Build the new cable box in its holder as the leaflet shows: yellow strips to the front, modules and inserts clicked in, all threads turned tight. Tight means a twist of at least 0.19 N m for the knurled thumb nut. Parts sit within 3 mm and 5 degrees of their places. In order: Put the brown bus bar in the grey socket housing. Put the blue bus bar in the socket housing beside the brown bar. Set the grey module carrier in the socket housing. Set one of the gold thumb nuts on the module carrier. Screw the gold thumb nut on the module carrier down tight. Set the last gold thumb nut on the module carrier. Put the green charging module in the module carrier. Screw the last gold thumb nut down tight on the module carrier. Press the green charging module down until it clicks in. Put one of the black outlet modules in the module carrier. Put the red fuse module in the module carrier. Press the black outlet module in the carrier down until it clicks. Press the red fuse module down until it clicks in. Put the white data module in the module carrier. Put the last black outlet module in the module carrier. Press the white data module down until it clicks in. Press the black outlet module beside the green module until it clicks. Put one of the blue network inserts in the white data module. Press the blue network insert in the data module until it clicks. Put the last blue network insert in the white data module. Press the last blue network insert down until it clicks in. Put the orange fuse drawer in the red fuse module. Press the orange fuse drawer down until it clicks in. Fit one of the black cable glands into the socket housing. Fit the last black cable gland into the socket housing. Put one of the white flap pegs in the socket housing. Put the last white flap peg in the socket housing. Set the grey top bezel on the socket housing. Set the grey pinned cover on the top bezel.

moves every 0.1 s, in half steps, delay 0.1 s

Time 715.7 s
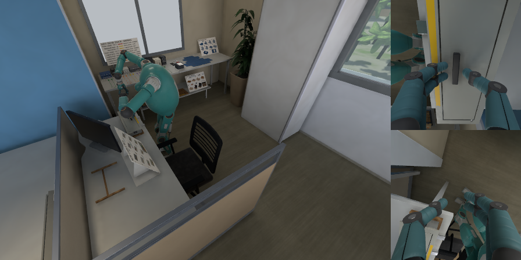C541 R290729673500600500558500582031t500475645i512524647m488523647e299636738 L331740584499600499415499447027t500521645i512477647m488477647e361681516

L500424500501500498500
L499414502m500502500
L499420502
L500436500e489456498
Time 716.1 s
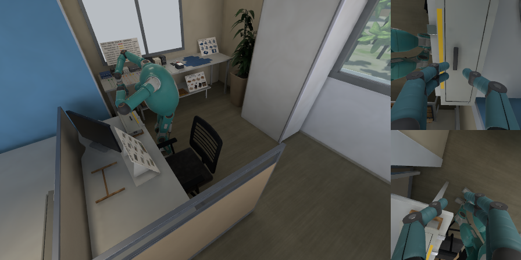C541 R290729673500600500558500582031t500475645i512524647m488523647e299636738 L331723584499600500415499447025t500521645i512480647m488479647e359672515

L500460500e494468499
L500484500
hold
hold
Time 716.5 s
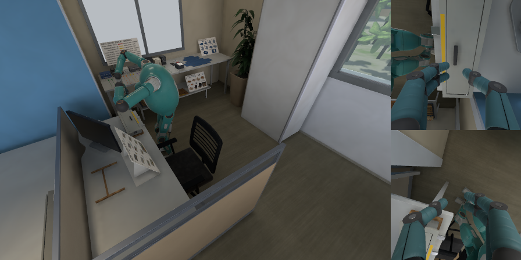C541 R290729673500600500558500582031t500475645i512524647m488523647e299636738 L331716584500600500415499447024t500521645i512480647m488480647e358665515

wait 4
L499502502
hold
hold
hold
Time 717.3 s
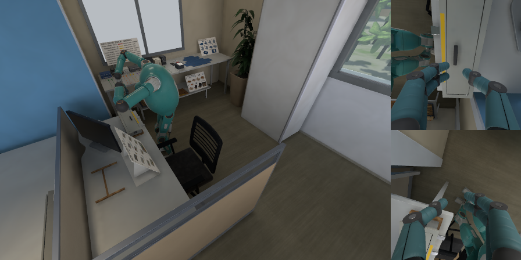C541 R290729673500600500558500582031t500475645i512524647m488523647e299636738 L331716584500600500415500447024t500521645i512480647m488480647e357666515

hold
hold
hold
hold
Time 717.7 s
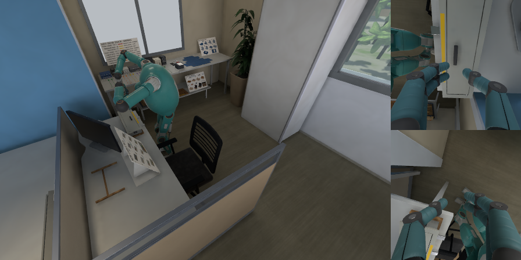C541 R290729673500600500558500582031t500475645i512524647m488523647e299636738 L331716584500600500415500447024t500521645i512480647m488480647e357666515

hold
hold
hold
hold
